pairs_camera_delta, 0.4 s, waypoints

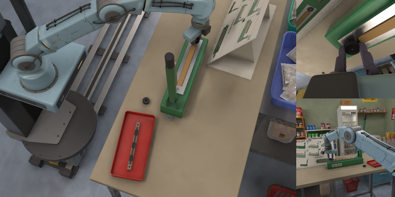R 203 -249 1517, 3 46 89, -70 65 -31, 26. Base. Camera 1329, -3 -46 -89

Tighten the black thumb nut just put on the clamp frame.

position x=+4 y=+11 z=-5 rotation rx=+1.6 ry=+23.0 rz=+45.1 grip=-5 | base forward=+0 left=+0 turn_left=+0.0
